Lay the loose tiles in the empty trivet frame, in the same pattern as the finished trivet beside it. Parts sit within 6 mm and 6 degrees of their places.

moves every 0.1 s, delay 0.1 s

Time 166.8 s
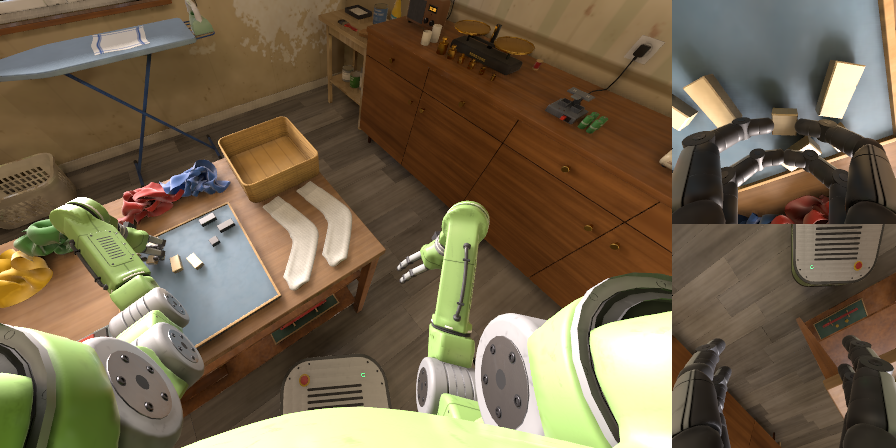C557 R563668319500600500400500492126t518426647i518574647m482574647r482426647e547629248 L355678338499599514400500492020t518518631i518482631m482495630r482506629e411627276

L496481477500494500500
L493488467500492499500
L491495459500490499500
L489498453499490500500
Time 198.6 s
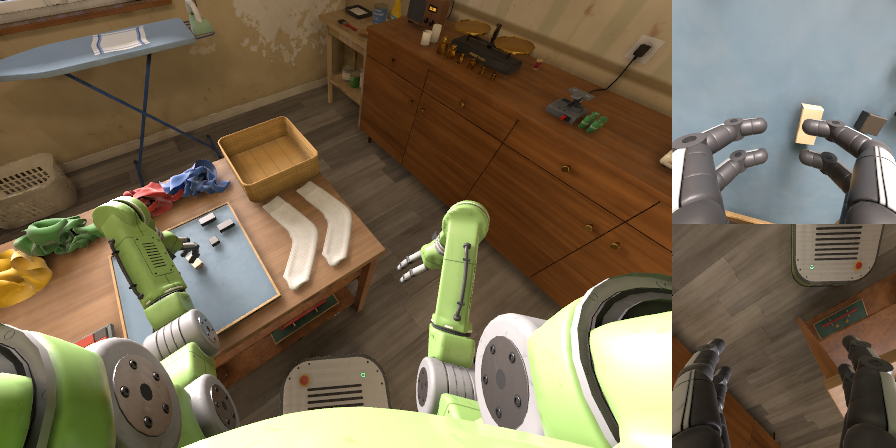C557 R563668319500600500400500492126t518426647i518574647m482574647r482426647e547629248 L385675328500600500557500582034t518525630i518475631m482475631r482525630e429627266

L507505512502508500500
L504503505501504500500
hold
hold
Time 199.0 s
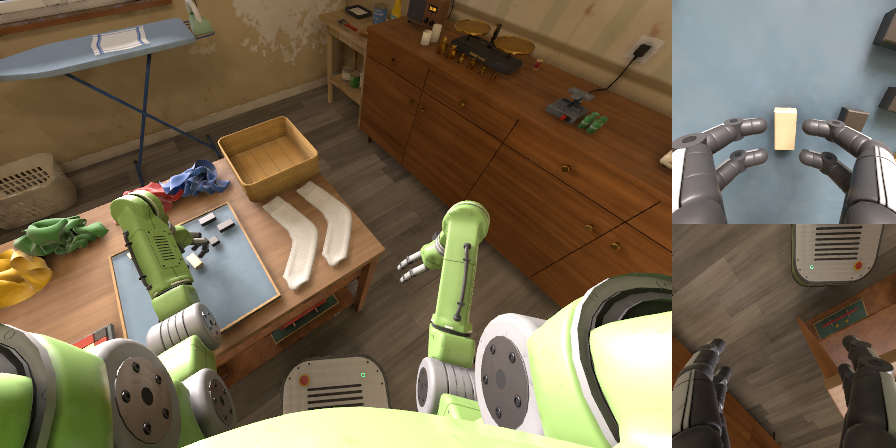C557 R563668319500600500400500492126t518426647i518574647m482574647r482426647e547629248 L387677333500600500565500576034t518525630i518475631m482475631r482525630e429627269

hold
hold
L500504500
L501508501t500498500i500502500m500502500r500498500
L501509500t500497500i500504499m500503499r500497499
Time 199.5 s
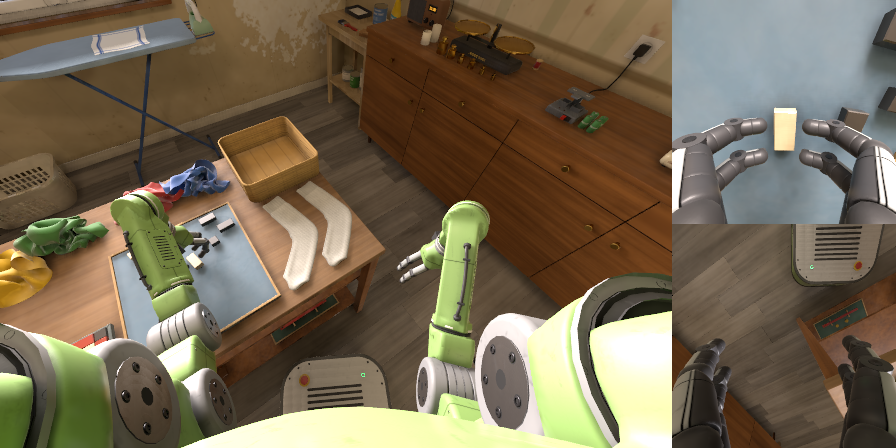C557 R563668319500600500400500492126t518426647i518574647m482574647r482426647e547629248 L387678333500600500565500576034t518525630i518475631m482475631r482525630e429627269

L500507499i500502500m500502500r500498500
L500504499t500496500i500505500m500505500r500495500
L500502499i500505500
Lt500497500i500505500m500505500r500496500
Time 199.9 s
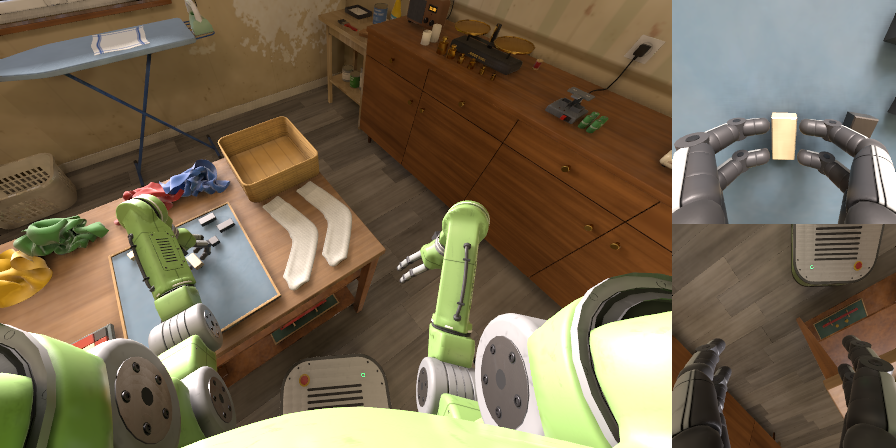C557 R563668319500600500400500492126t518426647i518574647m482574647r482426647e547629248 L387681333500600500565500576027t518522630i518478631m482478630r482522630e429628269

Lt500497500i500505500m500505500r500495500
Lt500502500i500501500m500501500r500500501
Lt500500499i500504498m500503498r500497498
L501499499t500499498i500505497m500505497r500495497
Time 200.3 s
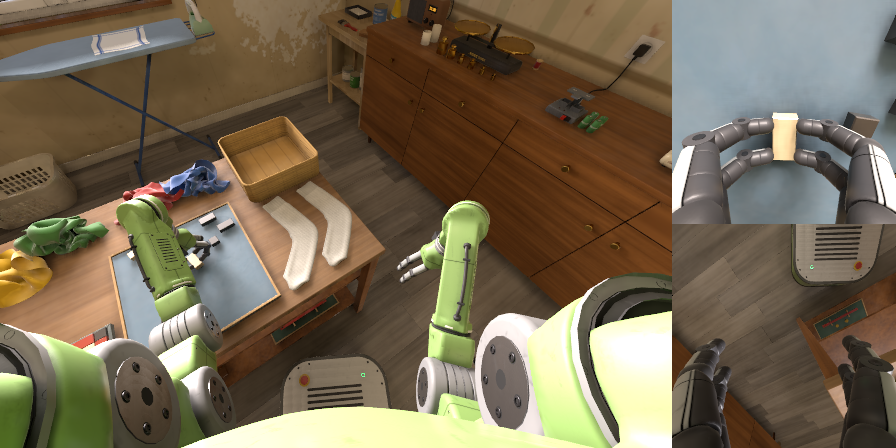C557 R563668319500600500400500492126t518426647i518574647m482574647r482426647e547629248 L387681333500600501565500576021t518519631i518482631m482482631r482519631e429628269

L501493500
L500485499t500498499
L496479492500496500500t500497499i500505497m500506497r500494497
L492479483500491499500i500506497r500493497
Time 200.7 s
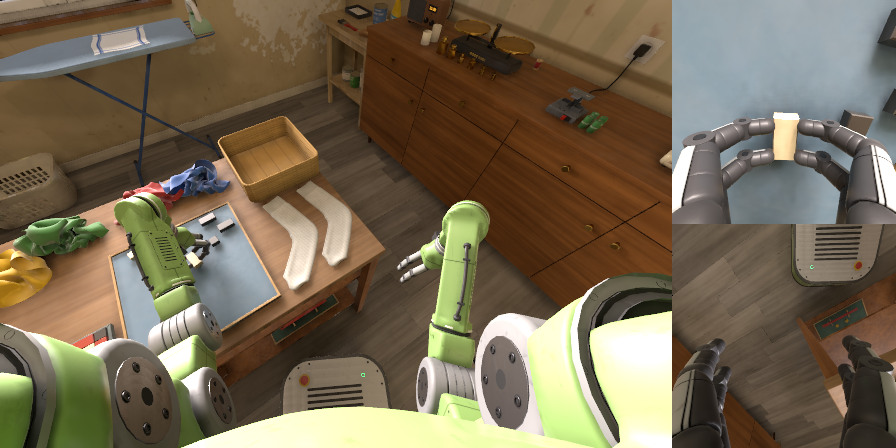C557 R563668319500600500400500492126t518426647i518574647m482574647r482426647e547629248 L387678333500600501565500576021t518520630i518483630m482482630r482519630e429627269

L487485472500487499500t500496498i500507496m500507496r500492496
L482493462500484500500i500508496m500508496r500491496
L478497454500483500500t500495498
L475499451499483500500
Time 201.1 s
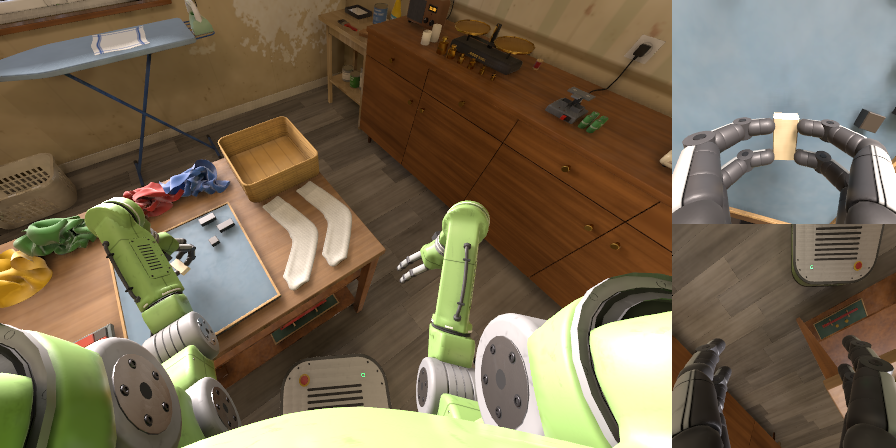C557 R563668319500600500400500492126t518426647i518574647m482574647r482426647e547629248 L382672322500600501550499586020t518520630i518483630m482482630r482519630e429627263

L474499449499483500500
L475500448499483500500
L475500448499483500500
L474500448499482500500
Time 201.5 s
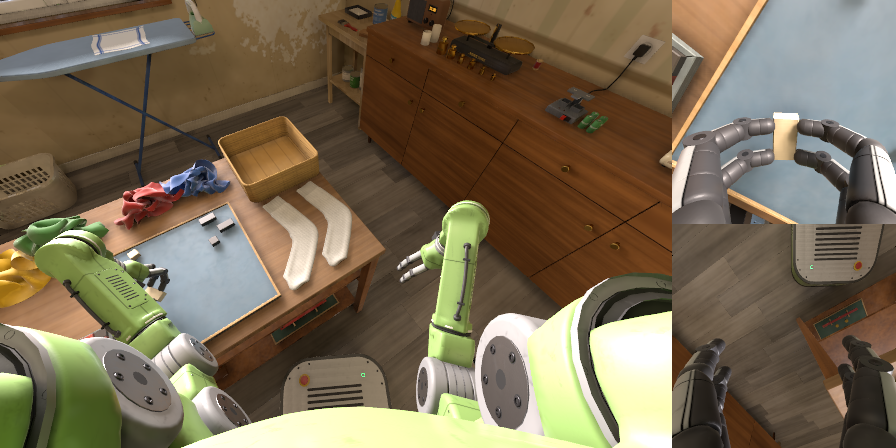C557 R563668319500600500400500492126t518426647i518574647m482574647r482426647e547629248 L370672298500600501524499597020t518520630i518483630m482482630r482519630e430628253

L474499448499482501500
L474499448499483501500
L474500449499483500500
L474500449499483500500
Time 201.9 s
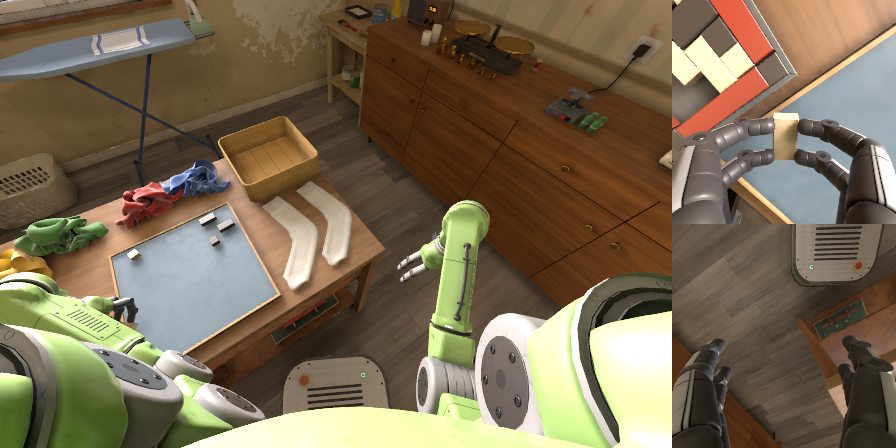C557 R563668319500600500400500492126t518426647i518574647m482574647r482426647e547629248 L360672279500600501501499600020t518520630i518483630m482483630r482519630e429628249

L474499448499483500500
L475499448499483501500
L475499448499483501500
L475500449499483501500
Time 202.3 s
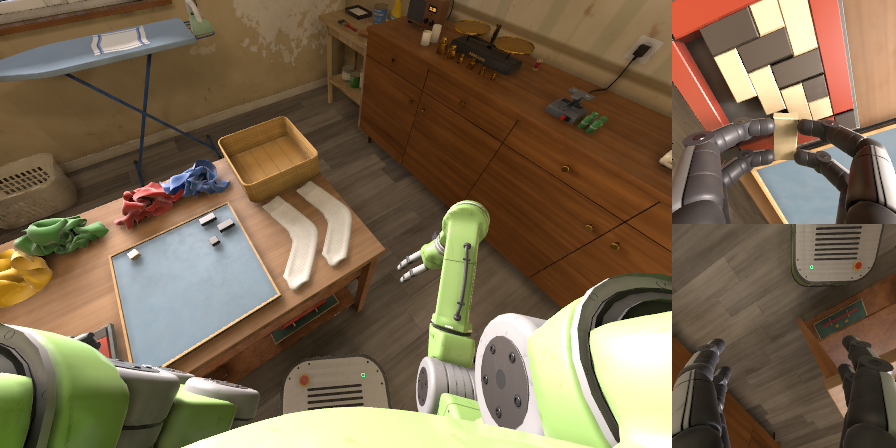C557 R563668319500600500400500492126t518426647i518574647m482574647r482426647e547629248 L349672257500600501476499597020t518520630i518483630m482483630r482519630e423627244

L478500456500483500500
L483501465500484500500
L488500475499488501500
L493500485499492501500
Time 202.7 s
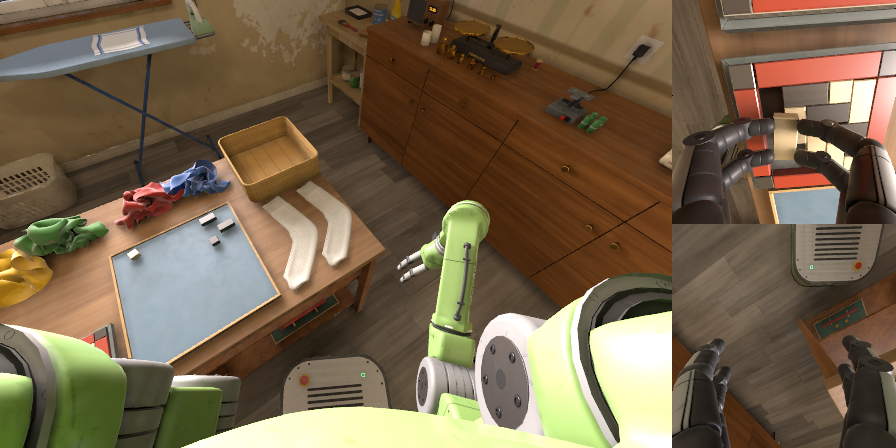C557 R563668319500600500400500492126t518426647i518574647m482574647r482426647e547629248 L340673239500600502453499588020t518520630i518483630m482483630r482519630e415626240

L498499493
hold
hold
hold
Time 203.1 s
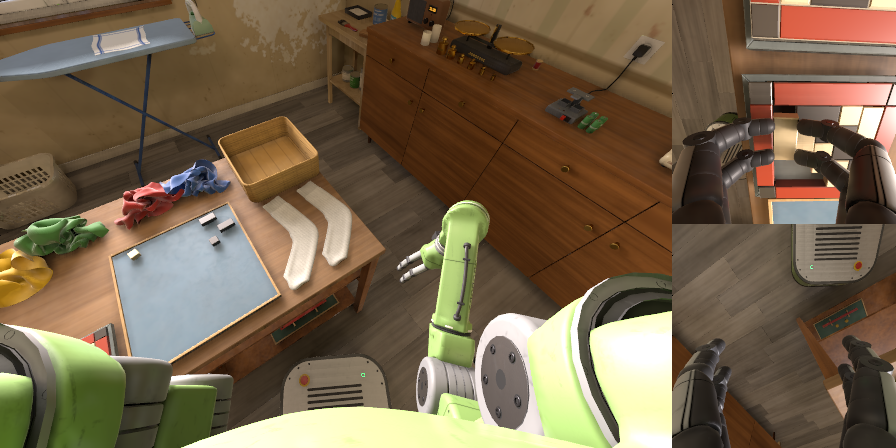C557 R563668319500600500400500492126t518426647i518574647m482574647r482426647e547629248 L338673235500600501446499584020t518520630i518483630m482483630r482519630e413626238

hold
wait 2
L501499499500499500500
hold
L500501499500498500500
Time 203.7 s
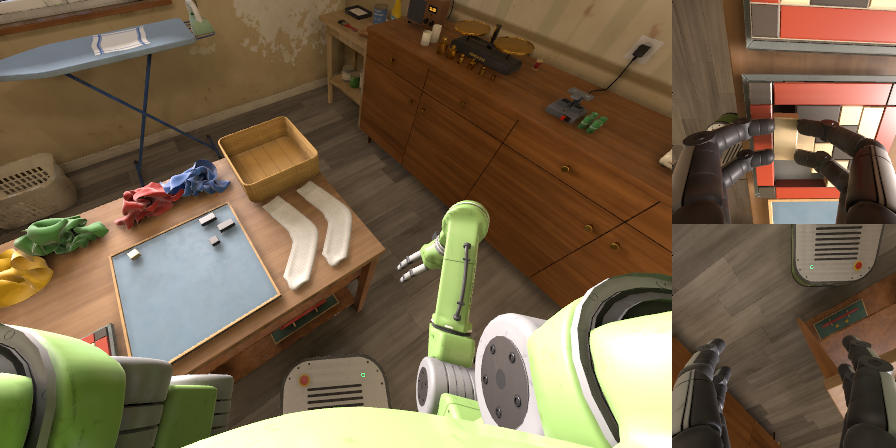C557 R563668319500600500400500492126t518426647i518574647m482574647r482426647e547629248 L338673235500600501446499584020t518520630i518483630m482483630r482519630e413626238

L500502498500497500500
L500503498
L501503499
L501505500
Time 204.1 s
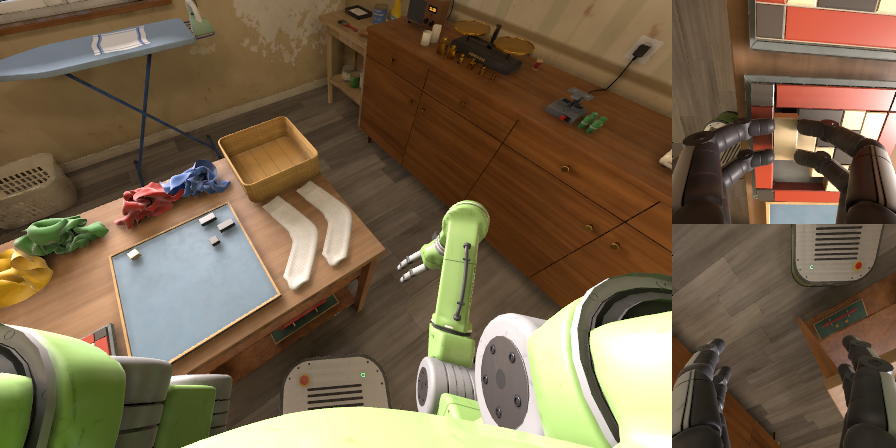C557 R563668319500600500400500492126t518426647i518574647m482574647r482426647e547629248 L338674234500600500444499583020t518520630i518483630m482483630r482519630e413626238

L501506500
L501506500
L501505499
L499503498
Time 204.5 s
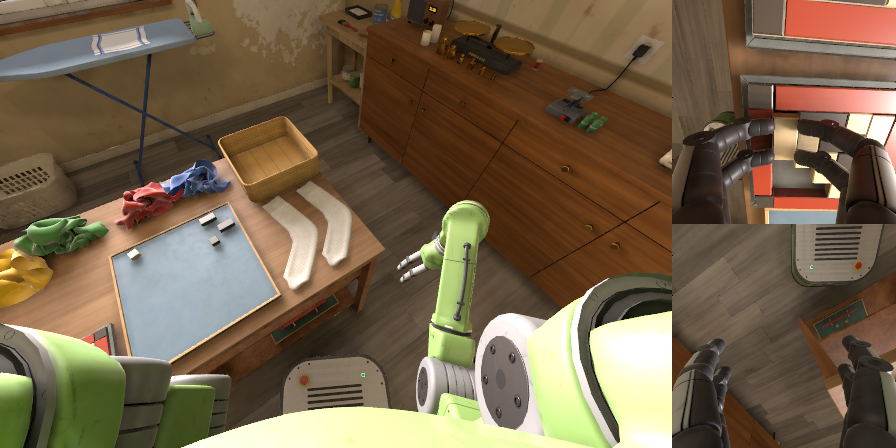C557 R563668319500600500400500492126t518426647i518574647m482574647r482426647e547629248 L338677234500600501444500583020t518520630i518483630m482483630r482519630e413627238

L498501497t500496498i500506498m500506498r500492497
Lt500499499i500502499m500502499r500497499
L500500499t500501500i500499500m500499500r500501500
Lt500502500r500502500
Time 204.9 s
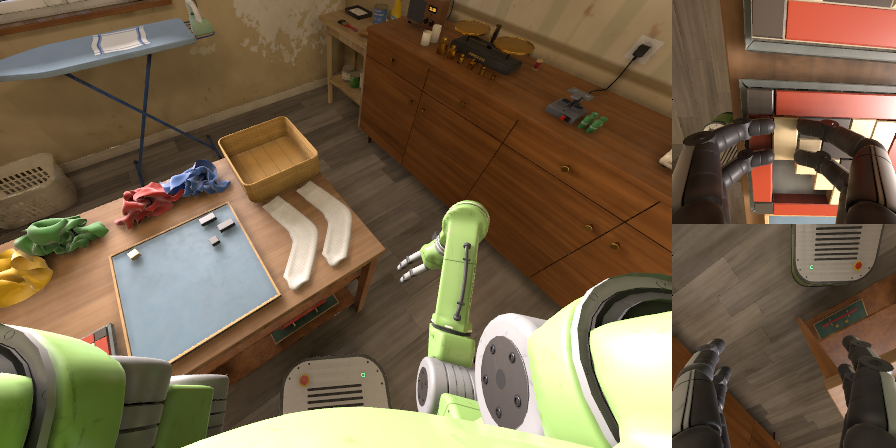C557 R563668319500600500400500492126t518426647i518574647m482574647r482426647e547629248 L337678234500600501444499583020t518520630i518483630m482482630r482519630e413628238

Lt500503500i500498500m500498500r500503500
Lt500503500i500495500m500496500r500503500
Li500495500m500496500
Lr500502500
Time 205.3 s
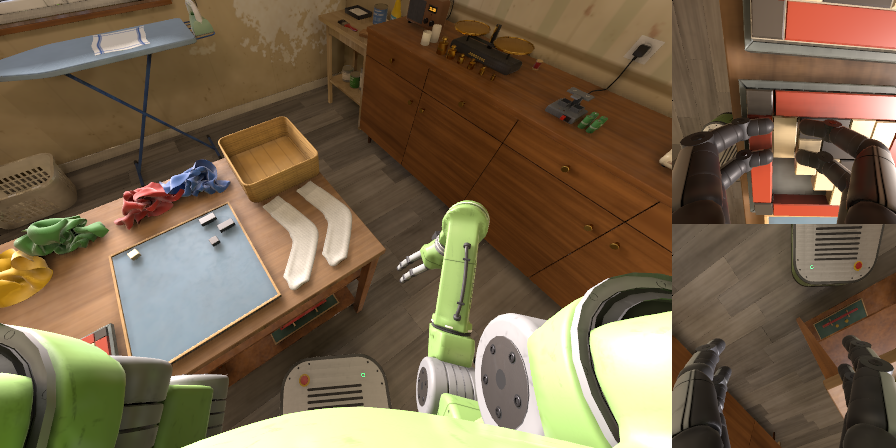C557 R563668319500600500400500492126t518426647i518574647m482574647r482426647e547629248 L337678234500600501444499583025t518522630i518481630m482481630r482521631e413628238

hold
L501498499t500501500i500498500m500497500r500502500
L501494499t500502500i500497500r500502500
L502490501500501500500
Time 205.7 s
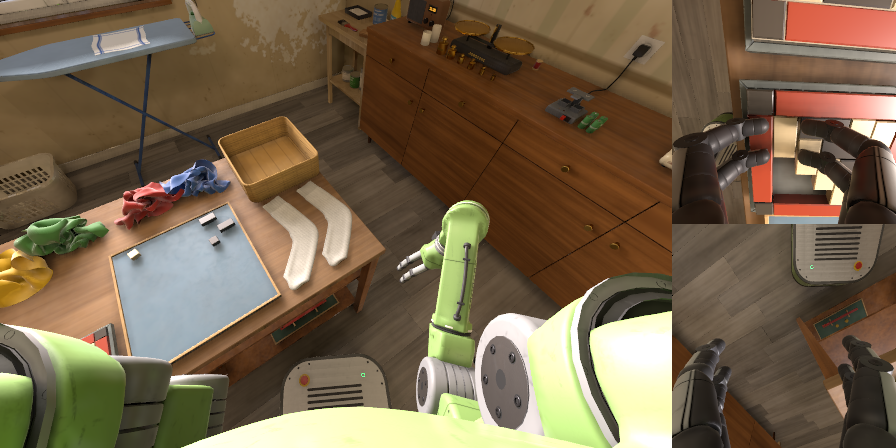C557 R563668319500600500400500492126t518426647i518574647m482574647r482426647e547629248 L337678233500600500444499583031t518524630i518477630m482477630r482524631e413628238

L505488507500504500500t500501501
L509490514500508500500
L515494525501512499500
L520497535501515498500
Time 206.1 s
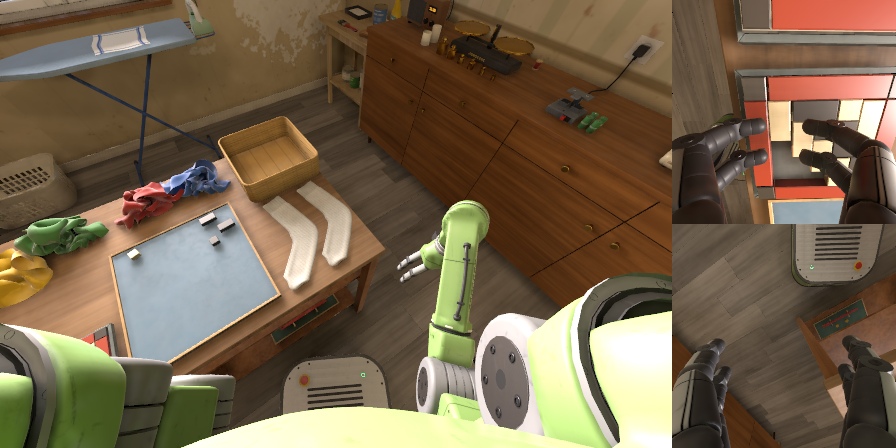C557 R563668319500600500400500492126t518426647i518574647m482574647r482426647e547629248 L339674238500600501451499587034t518525631i518475630m482475630r482525631e414627239

L524499542501516498500
L527500546501516498500
L528500548501516498500
L528500548501516498500
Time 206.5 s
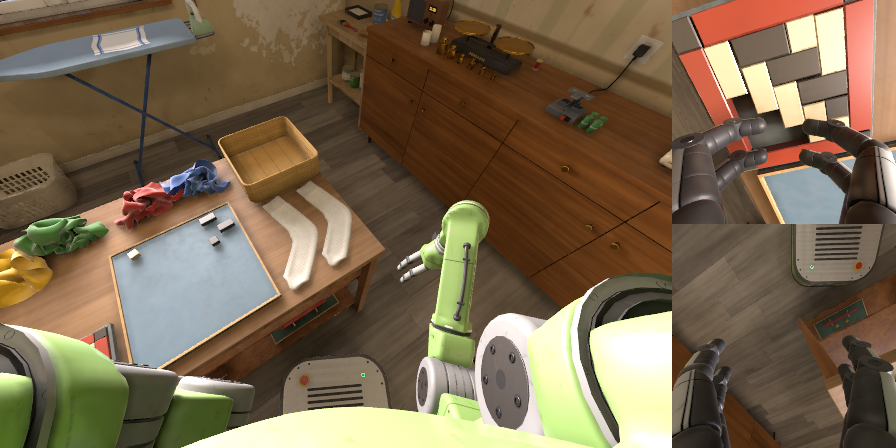C557 R563668319500600500400500492126t518426647i518574647m482574647r482426647e547629248 L350674256502600501473500596034t518525631i518475630m482475630r482525631e421627244

L528499548501516498500
L528499548501516498500
L527500547500516498500
L527500547501516498500
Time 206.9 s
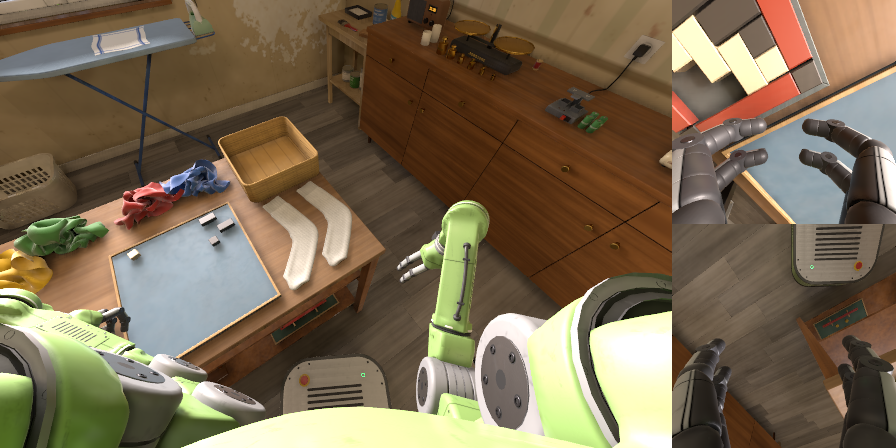C557 R563668319500600500400500492126t518426647i518574647m482574647r482426647e547629248 L361674277505600500496500600034t518525631i518475630m482475630r482525631e427627248

L528499548501517498500e503501512
L528499548501516498500e501501514
L527499548500516498500e499499516
L527499548500516498500
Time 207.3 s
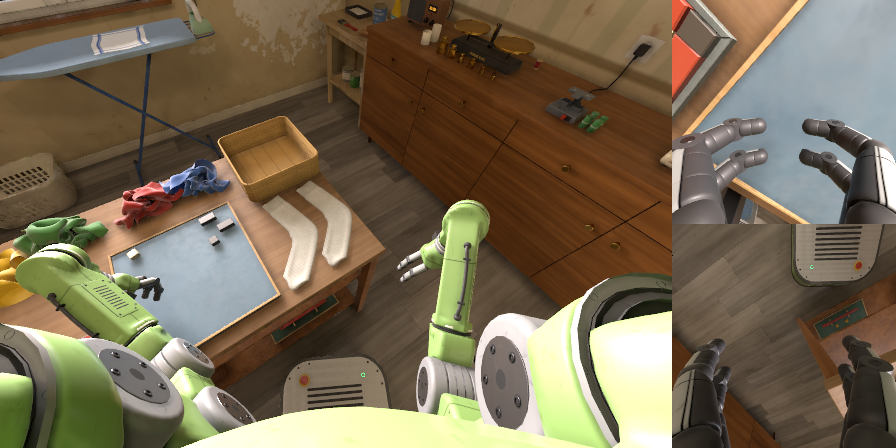C557 R563667319500600500400500492126t518426647i518574647m482574647r482426647e547629248 L373673298507600498520500598034t518525631i518475630m482475630r482525631e429627253

L527499547501516498500
L528499547501516498500
L528499548500516498500
L527499548500516498500
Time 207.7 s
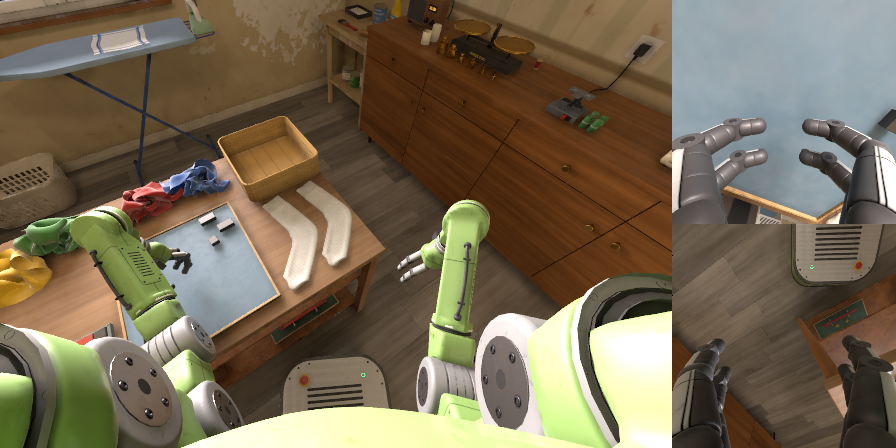C557 R563667319500600500400500492126t518426647i518574647m482574647r482426647e547629248 L385673319509599495544501590034t518525631i518475630m482475630r482525631e428625262

L527500547500516499500
L526501546501516499500
L523503541501515499500
L519504533500514499500
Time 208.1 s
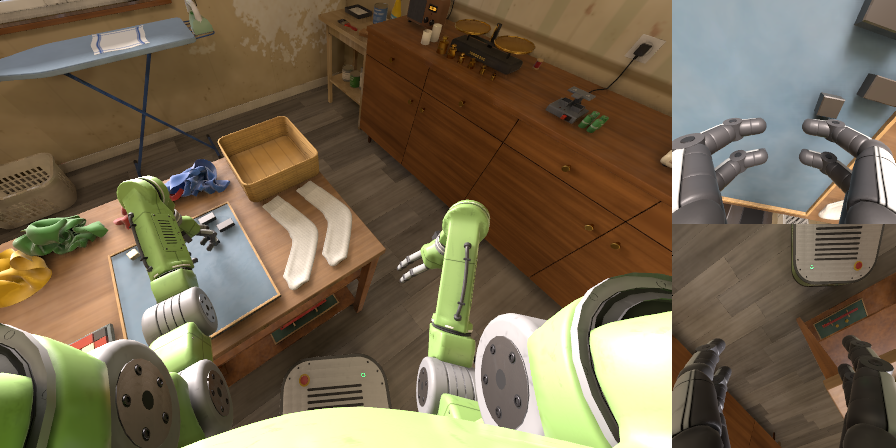C557 R563667319500600500400500492126t518426647i518574647m482574647r482426647e547629248 L396674338509599491564501577034t518525631i518475630m482475630r482525631e428622275

L513505522500511499500
L507504513501507499500
L503502506501504499500
hold
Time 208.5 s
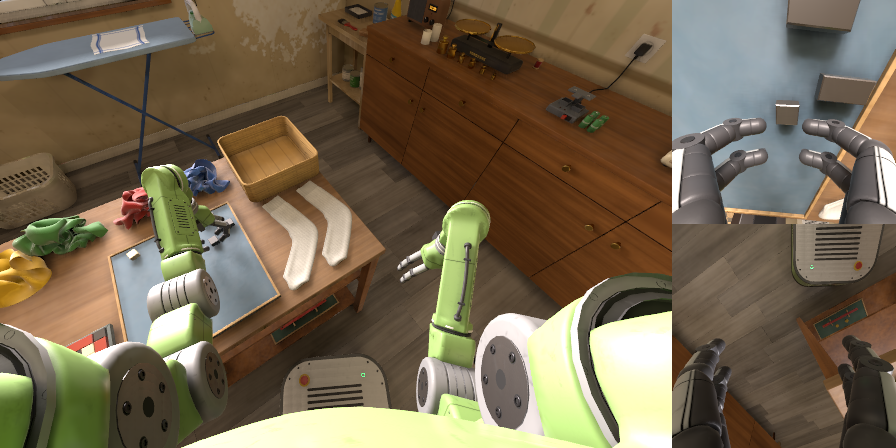C557 R563667319500600500400500492126t518426647i518574647m482574647r482426647e547629247 L401676347509599489574500567034t518525631i518475630m482475630r482525631e428620284

L500499499501500500500
hold
hold
L500504500
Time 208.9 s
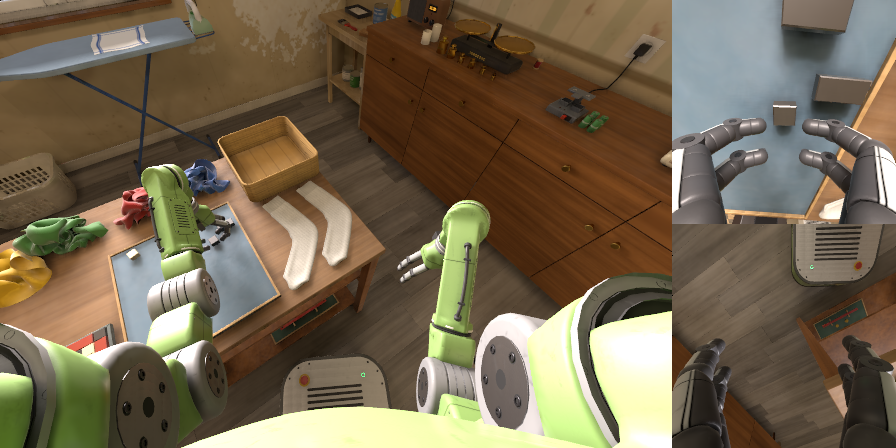C557 R563667319500600500400500492126t518426647i518574647m482574647r482426647e547629248 L401676348509599490575500566034t518525631i518475630m482475630r482525631e428620284

L499508500500500501500t500498500i500502501m500502501r500498500
L500509499t500497499i500503499m500503499r500497499
L500507499t500497500i500502500m500502500r500498500
L500504499t500496500i500505500m500505500r500495500
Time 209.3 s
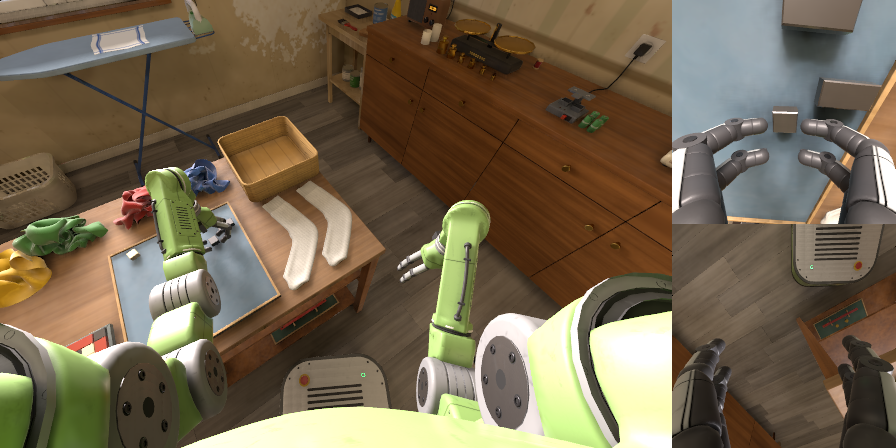C557 R563667319500600500400500492126t518426647i518574647m482574647r482426647e547629247 L401680348509599490575500566030t518523630i518476630m482477630r482523630e428621284

L500501499
Lt500497500i500505500m500505500r500495500
Lt500497500i500505500m500505500r500495500
Lt500497500i500505500m500505500r500495500
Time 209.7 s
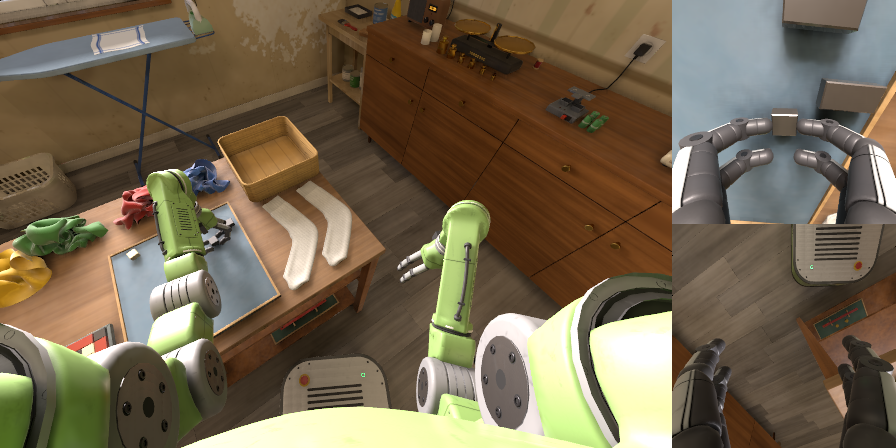C557 R563667319500600500400500492126t518426647i518574647m482574647r482426647e547629248 L401680348509599490575500566022t518519631i518481631m482482630r482518630e428621284

Lt500502500i500499500m500505500r500495500
Li500499499m500505500r500495500
Lm500505500r500495500
Lm500505500r500495500
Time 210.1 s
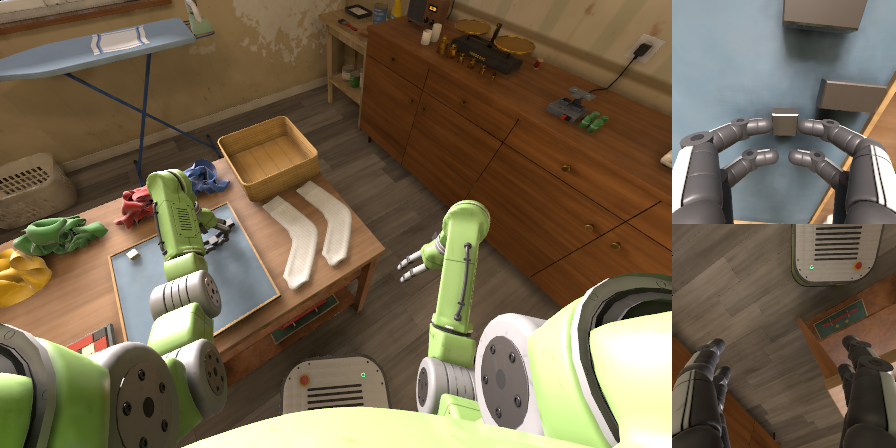C557 R563667319500600500400500492126t518426647i518574647m482574647r482426647e547629248 L401680348509599490575500566024t518521631i518481630m482488630r482512631e428621284

Lm500505500r500495500
Lm500505500r500495500
Lt500497500m500502500r500498500
Lt500494499i500504499m500503498r500497498
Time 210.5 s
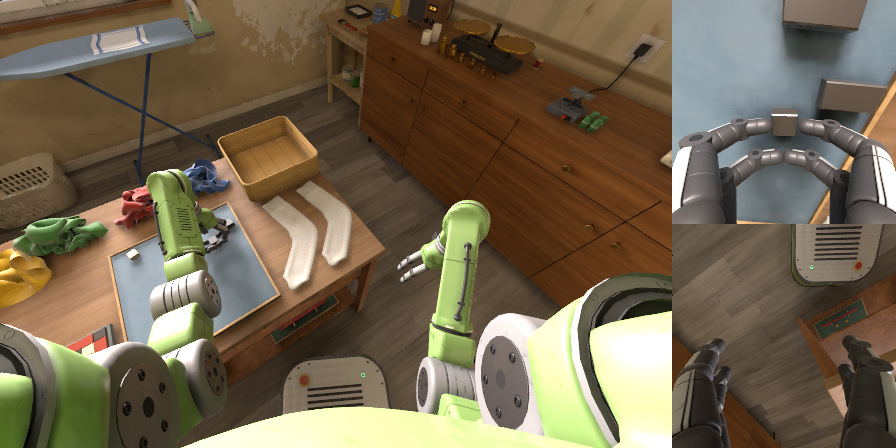C557 R563667319500600500400500492126t518426647i518574647m482574647r482426647e547629248 L401680348509599490575500566024t518521631i518481630m482493631r482507631e428621284

Lt500495500i500502501m500503500r500497500
Li500501500m500501499r500499499
Lt500496499i500504499m500504498r500496498
L500499499t500496497i500506497m500505496r500494496
L500493499t500495498i500507497m500506497
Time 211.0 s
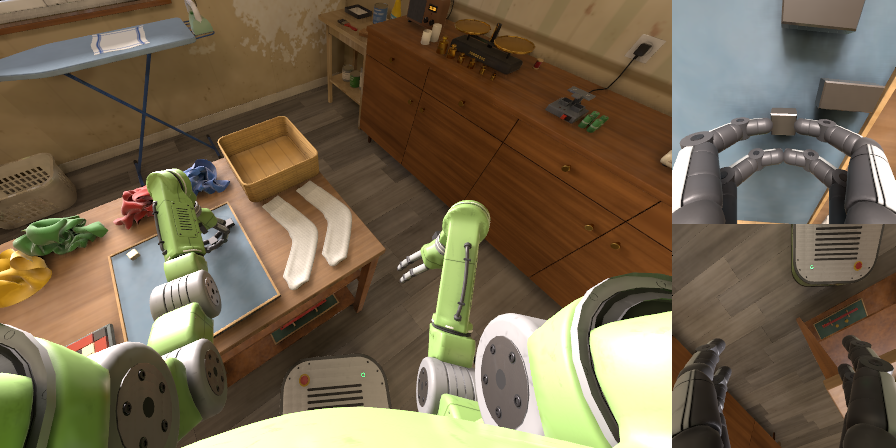C557 R563667319500600500400500492126t518426647i518574647m482574647r482426647e547629248 L401680348508599490575500566020t518517631i518481631m482493631r482507631e428621284

L500486498500499500500m500506497r500494497
L497480492500495500500t500494498i500508497m500507497r500493497
L493479484500491500500t500494497i500509496m500508496r500492496
L487484473500487500500t500493496i500510495m500509495r500491495
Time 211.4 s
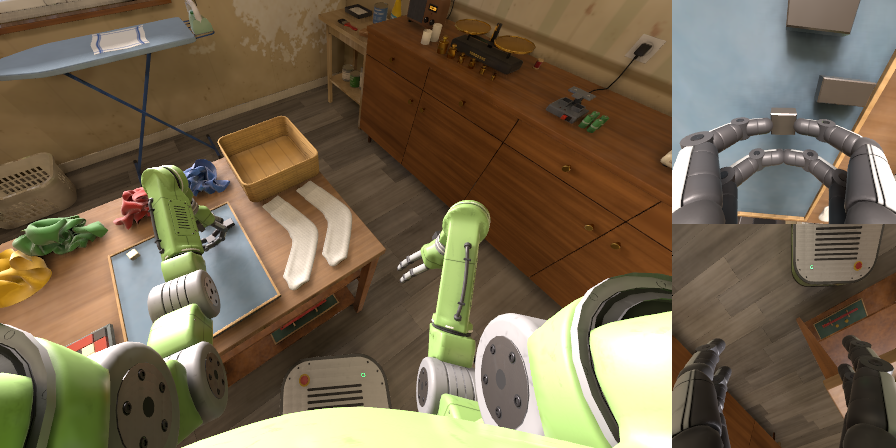C557 R563667319500600500400500492126t518426647i518574647m482574647r482426647e547629247 L400675346509599490573500568020t518517632i518481631m482494630r482506630e428620283

L483492464500484500500t500492496i500511495m500510495r500490495
L479497456499483499500
L476499452499483499500
L476500450499482500500
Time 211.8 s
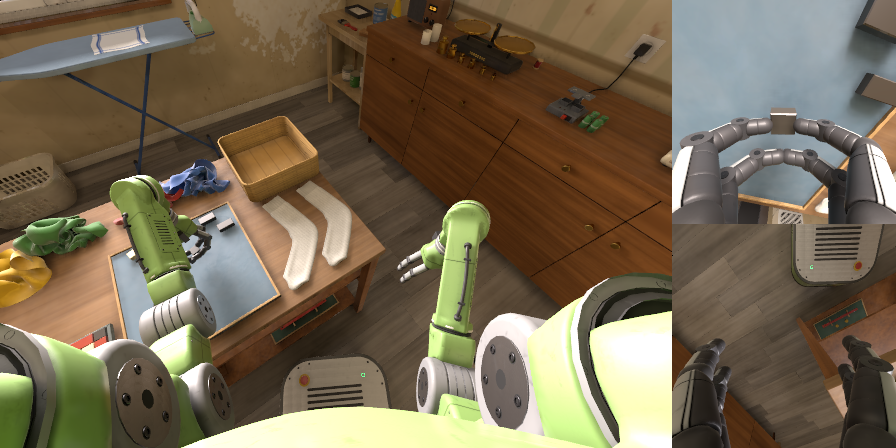C557 R563667319500600500400500492126t518426647i518574647m482574647r482426647e547629248 L393671332511599493556500583019t518516632i518481631m482494631r482506631e427621273

L476500450499482500500
L476500450499482500500e502498474
Re500499500 L475500450499483500500e503494476
L476500450499483500500
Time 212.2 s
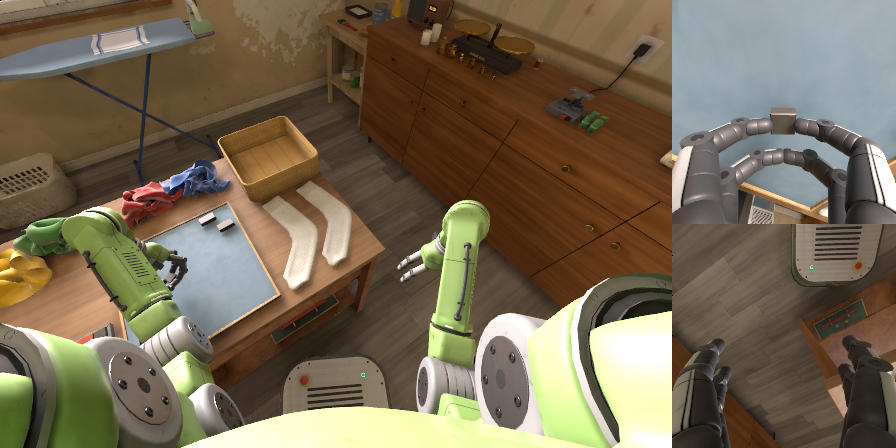C557 R563668319500600500400500492126t518426647i518574647m482574647r482426647e547629248 L383672312513599496533499594019t518516632i518481631m482494631r482506631e428623260

L476500449499482500500i500512494m500510494r500490494
L476499450499482500500
L476500450499482500500
L476500450499483501500
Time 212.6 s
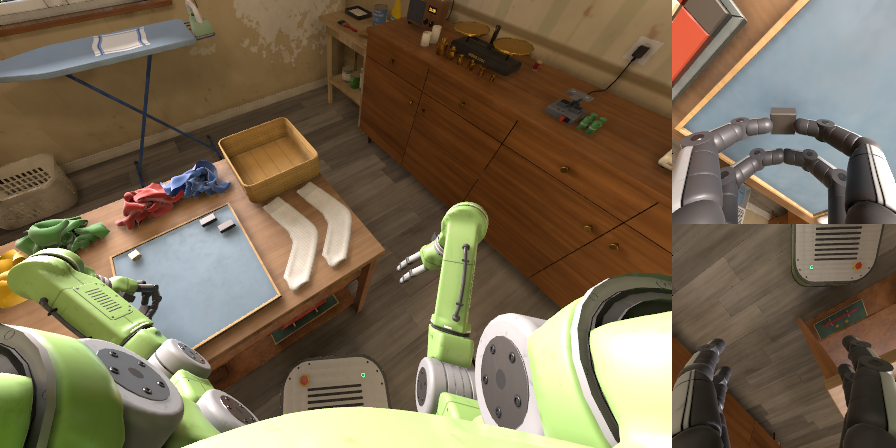C557 R563669319500600500400500492126t518426647i518574647m482574647r482426647e547630248 L373673291514599500507499600019t518516632i518481631m482494631r482506631e429624252

L476499449499483501500
L476499449499483500500
L476499450499482500500
L476500450499482501500
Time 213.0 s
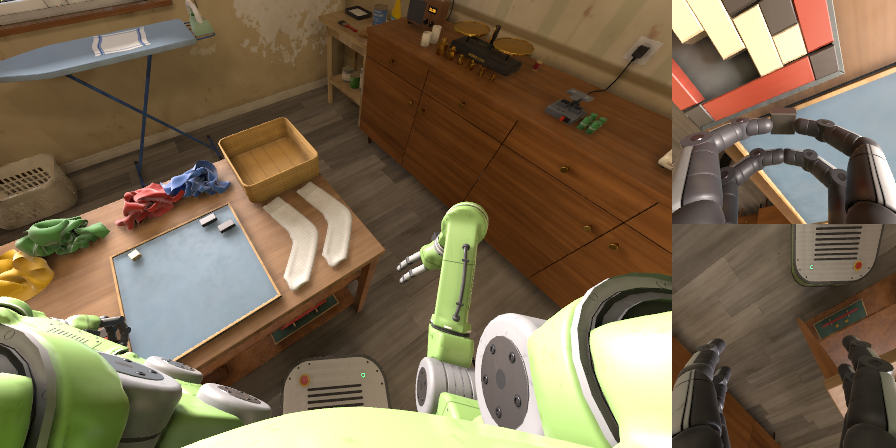C557 R563669319500600500400500492126t518426647i518574647m482574647r482426647e547630248 L363673270514599503481500598019t518516632i518481631m482494631r482506631e427624247

L477500451499483501500
L480500457499484500500
L483500466499485500500
L489501476499488501500
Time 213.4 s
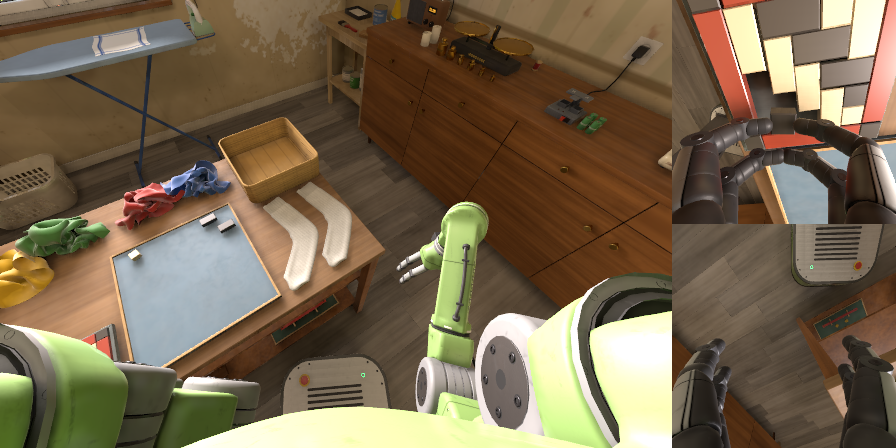C557 R563669319500600500400500492126t518426647i518574647m482574647r482426647e547630248 L353673250513599506457500590019t518516632i518481631m482494631r482506631e421623242

L494501485500491501500
L498500493
L500499498
L501499500499500500500
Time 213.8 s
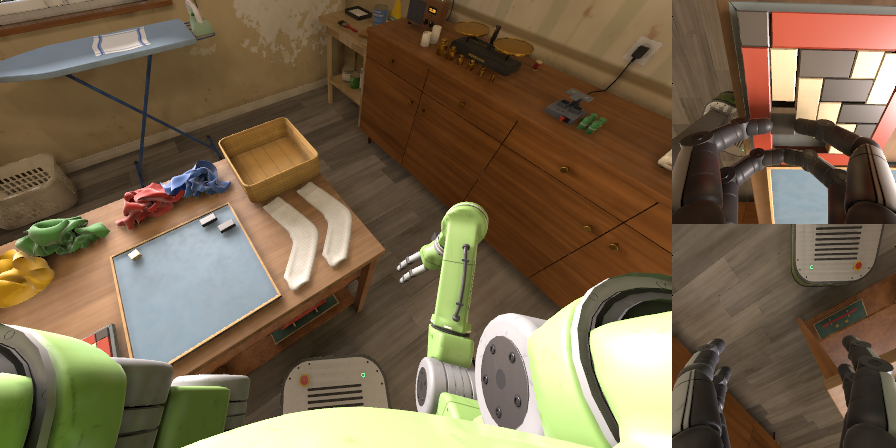C557 R563669319500600500400500492126t518426647i518574647m482574647r482426647e547630248 L349674243512599508445500584019t518516632i518481631m482494631r482506631e418624240

hold
hold
hold
hold
L500501500
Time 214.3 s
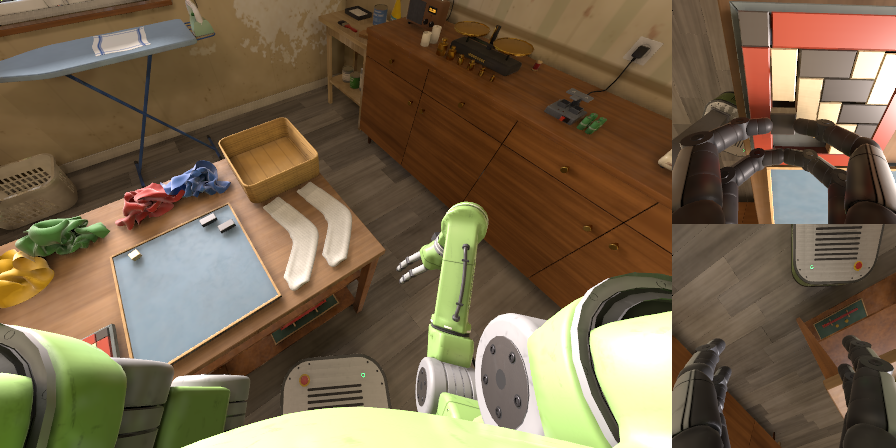C557 R563669319500600500400500492126t518426647i518574647m482574647r482426647e547630248 L349673243512599507445501584019t518516632i518481631m482494631r482506631e418624240

L500504500500501500500
L500506500
L500507499
L501507499
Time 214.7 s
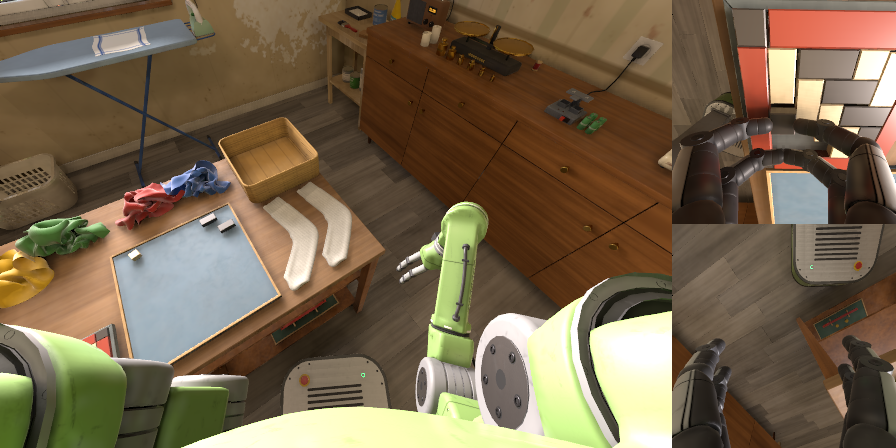C557 R563669319500600500400500492126t518426647i518574647m482574647r482426647e547630248 L349676243512599507446501584019t518516632i518481631m482494631r482506631e418624240

L501506499t500492496m500511494r500489494
L500504498i500504500
L498502497
Lt500503501i500497502m500504496r500496496
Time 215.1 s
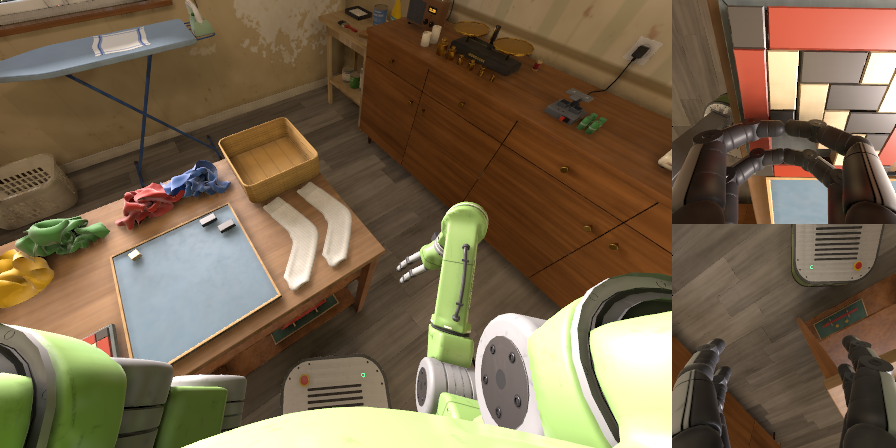C557 R563669319500600500400500492126t518426647i518574647m482574647r482426647e547630248 L349678242512599507446501584000t518508627i518493626m482494631r482505631e418626240

L501500499t500510503i500490504m500492499r500508499
Lt500514503i500485504m500484500r500516500
Lt500512502m500484500r500516500
Li500492501
